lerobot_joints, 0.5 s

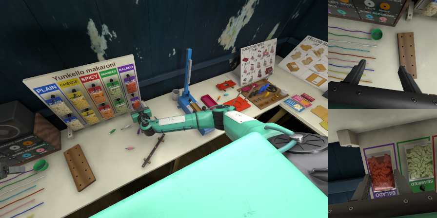R joints 44 29 -83 89 -40 -61 -76, 703 -107 109, 99 2 -16, -2 100 0, 50. L joints 103 85 -119 130 64 -63 -130, 472 419 233, 34 0 -94, 0 -100 0, 73. Torso joints 702. Base. Camera 136 -19 748, 57 -28 -78, -43 -90 1
{"right_j1.pos": 43.5, "right_j2.pos": 29.1, "right_j3.pos": -83.5, "right_j4.pos": 89.2, "right_j5.pos": -39.8, "right_j6.pos": -61.5, "right_j7.pos": -75.7, "right_grip.pos": 46, "left_j1.pos": 103.0, "left_j2.pos": 85.5, "left_j3.pos": -119.1, "left_j4.pos": 129.5, "left_j5.pos": 63.8, "left_j6.pos": -63.4, "left_j7.pos": -129.7, "left_grip.pos": 66, "t1.pos": 701.8, "forward.pos": 0.0, "left.pos": 0.0, "turn_left.pos": 0.0}

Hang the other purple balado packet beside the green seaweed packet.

{"right_j1.pos": 44.3, "right_j2.pos": 27.9, "right_j3.pos": -83.1, "right_j4.pos": 86.0, "right_j5.pos": -39.5, "right_j6.pos": -59.5, "right_j7.pos": -75.1, "right_grip.pos": 45, "left_j1.pos": 103.0, "left_j2.pos": 85.5, "left_j3.pos": -119.1, "left_j4.pos": 129.6, "left_j5.pos": 63.8, "left_j6.pos": -63.5, "left_j7.pos": -129.7, "left_grip.pos": 66, "t1.pos": 701.8, "forward.pos": -0.1, "left.pos": 0.0, "turn_left.pos": 0.0}
